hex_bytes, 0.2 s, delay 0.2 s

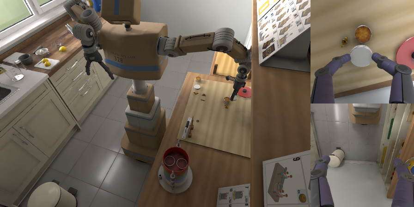R -334 564 734, 0 100 0, 95 0 -32, 126, tips 0 -74 146, 0 74 147. L 468 871 820, 0 100 -1, 61 0 79, 41, tips 0 27 145, 0 -30 146. Base. Camera 957, -5 74 67, 100 7 0

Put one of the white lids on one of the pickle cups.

800800800800800800000800800800800800800800800800800800800CB5800800800800800800800800800
